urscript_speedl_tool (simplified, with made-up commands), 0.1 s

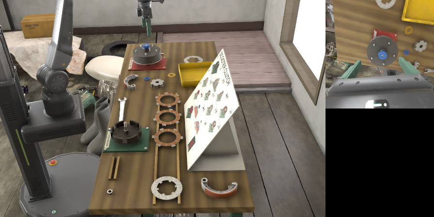R -117 725 1787, 0 100 0, 26 0 -97, 110. Base. Camera 929, -2 57 82, 100 4 0

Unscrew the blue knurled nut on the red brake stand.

speedl(in_tool([-0.019, 0.024, 0.000, 0.00, 0.00, 0.79]), a=5)
rq_move(93)
set_base([0.000, 0.000, 0.00])
